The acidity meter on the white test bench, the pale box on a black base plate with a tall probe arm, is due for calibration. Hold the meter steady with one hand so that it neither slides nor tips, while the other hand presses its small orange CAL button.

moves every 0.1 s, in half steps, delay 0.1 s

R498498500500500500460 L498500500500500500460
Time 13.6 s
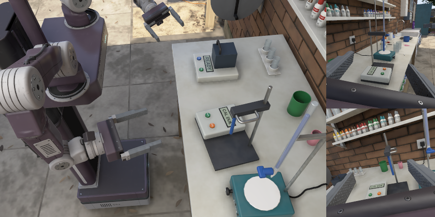C552 R484667360593507537537506407110e420599339 L498676484547507412414526456110e458608537

R505506503498500502460 L502504491500500502460
R513516505499502504460 L508510480503498503460
R528534508498504509460 L517522457506496507460
R543552511495506513460 L526536435509494512460
R555568514492506520460 L533546419512494516460
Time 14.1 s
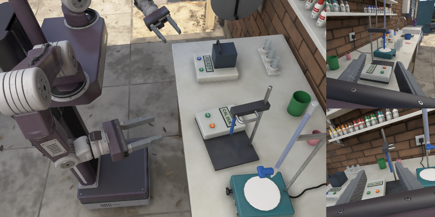C552 R488672361593512535535506406046e423601338 L501679477548511413414524455047e461608534

R559574515493508522468 L535552410512494518468
R561576517493508522500 L536554408513492520500
R559576517493508522500 L536554408513492520500
R559576517491508523500 L535554410514492517500
R559576517491510523500 L535554410514492517500
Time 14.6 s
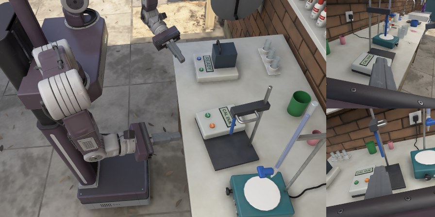C552 R504692365591531529528506404000e442607341 L511693453550528418413515453000e472610511

R561574515491510523500 L537556410514490517500
R561572515491510523500 L537556411513490520500
R561572515493508522500 L538556413513492520500
R561572515492508520500 L538556415512492518500
R560568513492508520500 L537554418514492515500
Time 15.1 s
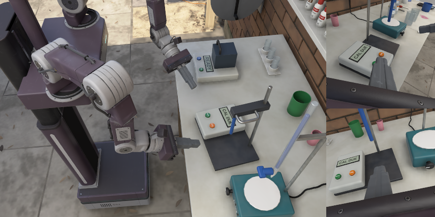C552 R521712369585550520521504402000e462614353 L521708430549546425415506448000e475614485

R556562512492508520500 L536552424512492516500
R549552509492508518500 L532548435511492514500
R543542509493508514500 L529542448509492512500
R532532507494506512500 L523530464506494509500
R519520504 L514518478505496505500
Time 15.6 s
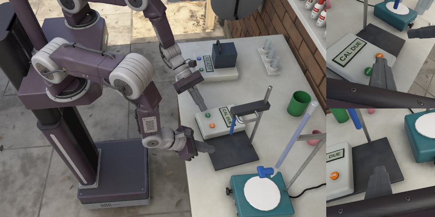C552 R534727371577563512514501401000e474620367 L530721412546558433417500444000e473623469

R509508502499502504500 L506508490
L502502498
L498500500500500500500
R498498502 L498498502
hold
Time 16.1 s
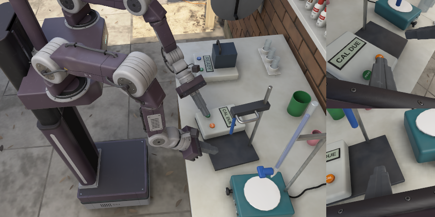C552 R536729372575565510513501401000e475622369 L531723410546560434418500443000e472626466

R500502502
R511518504
R521534503
R524544505
R521542503
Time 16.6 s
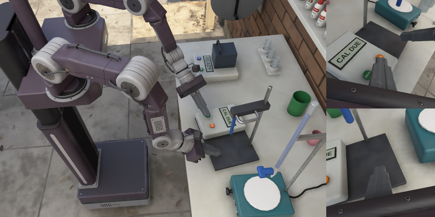C552 R540734372575565510513501401000e476626370 L532723410546560435418500443000e472626466

R513532503
R505522503
R498512502
R495510503498500500500
hold
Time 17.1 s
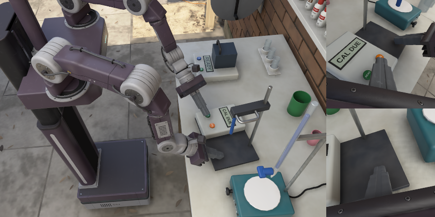C552 R543740372576564510513500401000e477635371 L531723410546560434418500443000e472626466

hold
L502500498
R496512501 L508502490
L514504480
R494510501 L518508471
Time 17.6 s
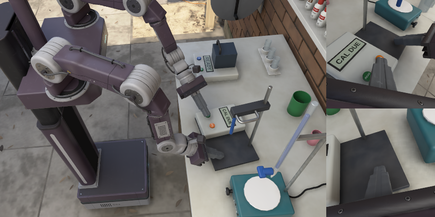C552 R543740372577564510513500401000e477635371 L532724408546560434418500443000e472627466

R495508503 L523512468
L522516470
R497506503 L515520478
L508520488
L503518497
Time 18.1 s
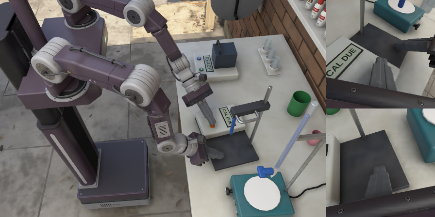C552 R543740372576564510513500401000e478635371 L538728401545560434418500443000e471636463

L500512500
L498510502
L498510502
hold
R496508501
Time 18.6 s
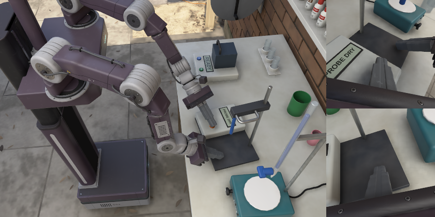C552 R543740372576564510513500401000e478635372 L538730401546559434418500443000e471640463

hold
hold
R497508503 L495494505
R497504503 L494476508
R492486502 L491454514
R486462501 L483440524
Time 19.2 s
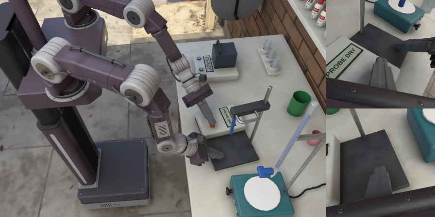C552 R543740372576564510513500401000e477635371 L537727401546560434418500443000e471637463

R473434498 L473438535
R454422498500500500540 L467442543500500500540
R439424495500500500540 L464450547500500500540
R433432495500500500540 L464456549500500500540
R433442493500500500540 L466464549500502502540
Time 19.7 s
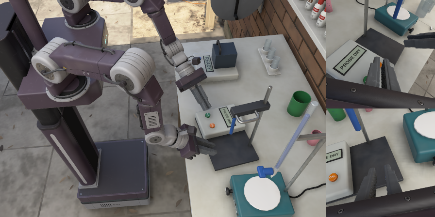C552 R532724371575565509513500401034e474618369 L531713411546560435418500442022e471618467

R435450492502500500540 L468470546500502502540
R446462496502498500540 L473480535498500500540
R461474499500498500530 L481486525498500500534
R479486499
R492494500
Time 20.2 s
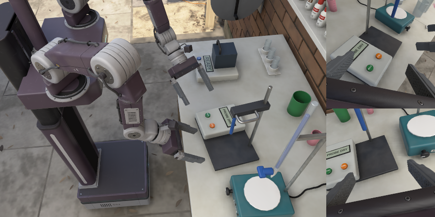C552 R519714369575565510513500401110e467607364 L524707420546560435418500443110e470608473

L498498502
hold
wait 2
R497498503
R495498503 L497498503
L497498503
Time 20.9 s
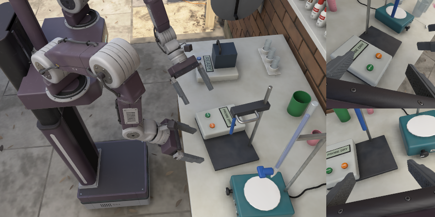C552 R519714369575565510513500401110e466606363 L524707420545560434418500443110e470607473

R497496503 L497496503
hold
L497498503
R498498502
hold
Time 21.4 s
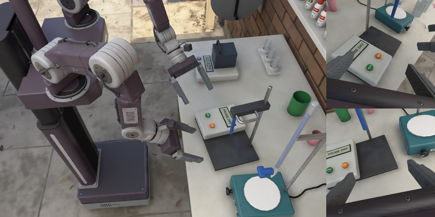C552 R519714369575565510513500401110e466606363 L524707420545560434418500443110e470607473

hold
hold
hold
hold
hold
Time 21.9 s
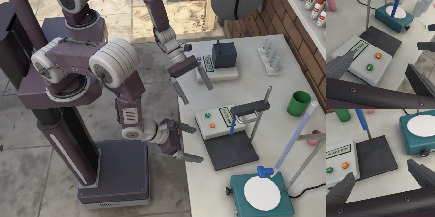C552 R519714369575565510513500401110e466606363 L524707420545560434418500443110e470607473

done
